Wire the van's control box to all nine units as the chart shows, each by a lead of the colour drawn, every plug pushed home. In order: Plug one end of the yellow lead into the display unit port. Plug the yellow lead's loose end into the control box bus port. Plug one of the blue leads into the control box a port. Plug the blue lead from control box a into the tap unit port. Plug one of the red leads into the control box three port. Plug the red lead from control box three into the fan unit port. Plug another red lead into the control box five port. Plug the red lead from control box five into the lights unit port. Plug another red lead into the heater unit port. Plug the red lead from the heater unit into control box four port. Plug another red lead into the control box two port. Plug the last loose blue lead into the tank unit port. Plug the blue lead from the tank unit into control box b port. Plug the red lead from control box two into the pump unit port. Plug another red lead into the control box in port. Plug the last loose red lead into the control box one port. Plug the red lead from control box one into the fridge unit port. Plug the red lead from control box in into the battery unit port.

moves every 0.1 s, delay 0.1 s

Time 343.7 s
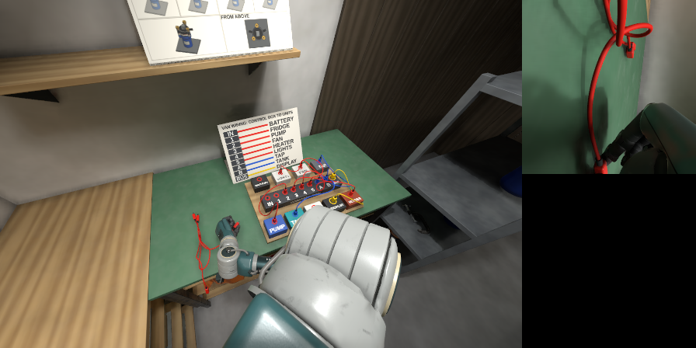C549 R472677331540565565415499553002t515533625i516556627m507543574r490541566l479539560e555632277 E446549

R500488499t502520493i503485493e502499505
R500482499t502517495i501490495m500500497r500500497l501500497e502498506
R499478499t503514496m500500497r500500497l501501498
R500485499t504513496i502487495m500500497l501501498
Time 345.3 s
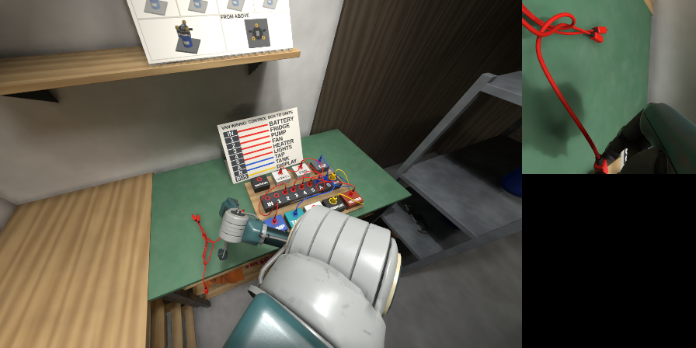C549 R479657337541580544416515552001t516535624i516556626m507545563r490543556l478542551e559628287 E446549

R511489508487506510500t502515495i503484494m500501499
R510490508487506511500t501512496i502487495
R510491508486505512500
R510491508486505512500i502486495
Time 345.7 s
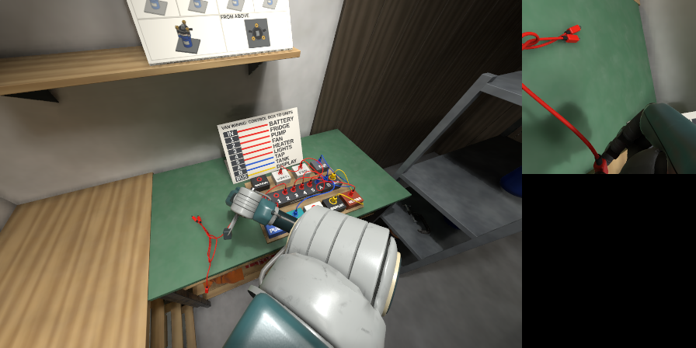C549 R483653340531592523419513557001t516535624i516556626m507546562r490543556l478542551e562626288 E446549

R511492509487505512500
R512493509488505512500e512493499
R513493510488504512500
R514493511488504513500
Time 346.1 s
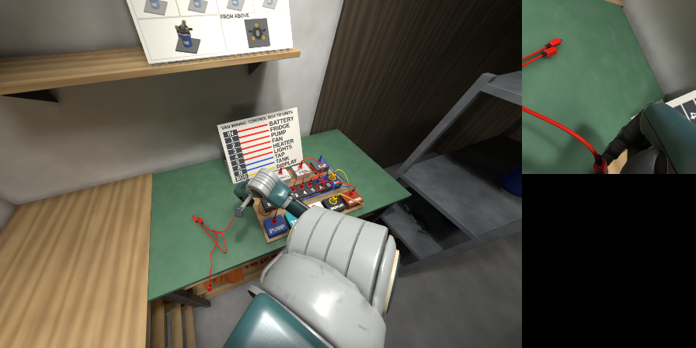C549 R488650344514599503421509560002t515535624i516556626m507546562r490543556l478542551e567623287 E446549

R516493513488505513500
R520493514488505513500
R523494517488504513500
R525498519487502512500
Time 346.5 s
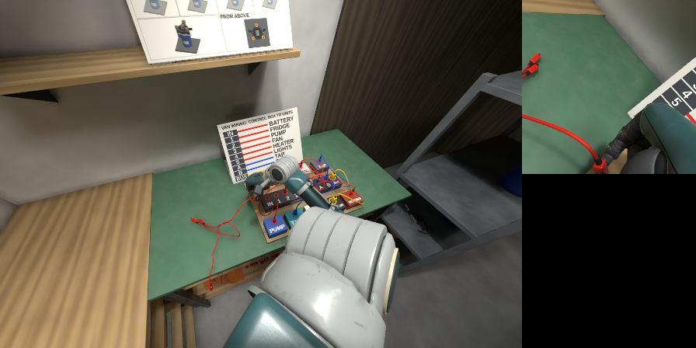C549 R495647349493598484424505564002t515535624i516556626m507546562r490543556l478542551e570621285 E446549

R524502519486498511500t502514495i503485494
R520504517486495510500t502517494i503482493
R516507514486493509500t502520493i504479491
R512510511486492508500t502522492i504477490
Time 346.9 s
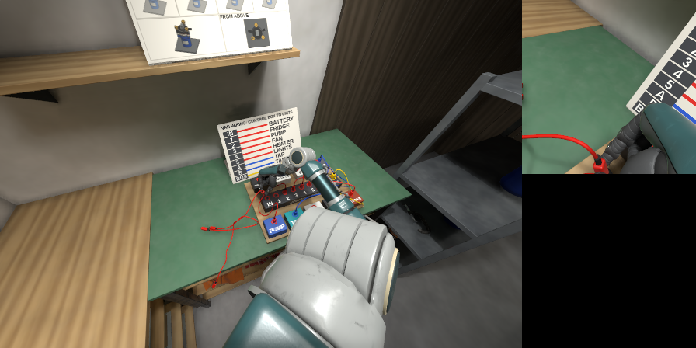C549 R504648357479591463420506560001t515535624i516556626m507546562r490543556l478542551e572619289 E446549

R508513508488490508500t503525490i505475488
R506515505490489509500t504527488i506472486
R504512503493491507500
R501508501496493505500
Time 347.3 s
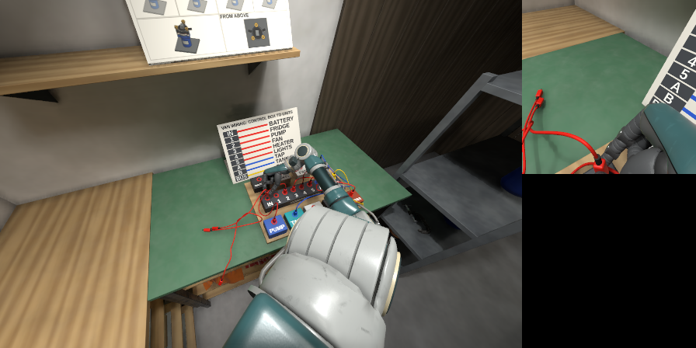C549 R508654359475579445412504547000t515535624i516556626m507546562r490543556l478542551e568617299 E446549

Rt503523490i505475488
R500500498500499501500t502515495i503483493
Rt501511497i502486495
hold
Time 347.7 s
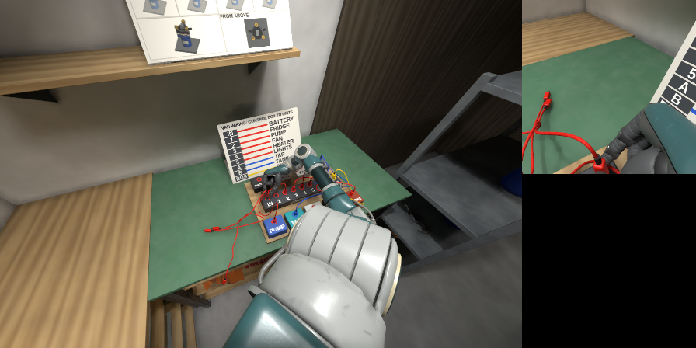C549 R508655360474577442409502542001t515535624i516556626m507546562r490543556l478542551e566617302 E446549

R500500499t502513496
Ri502487495
hold
hold
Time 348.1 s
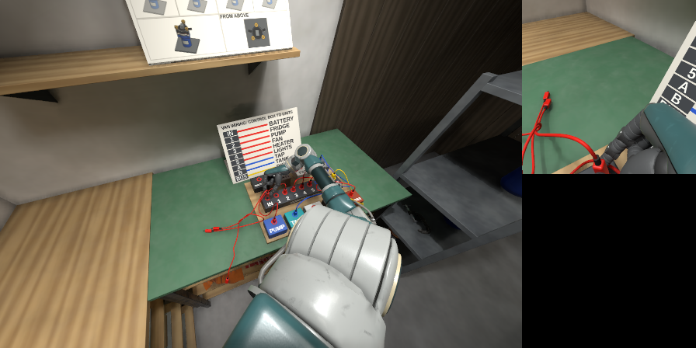C549 R508655360474577442409502542002t515534624i516556626m507546562r490543556l478542551e566617302 E446549

hold
hold
hold
hold
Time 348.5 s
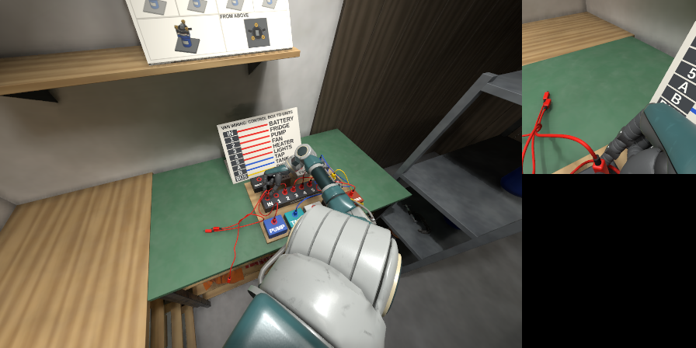C549 R508655360474577442409502542002t515534624i516556626m507546562r490543556l478542551e566617302 E446549

hold
hold
hold
hold
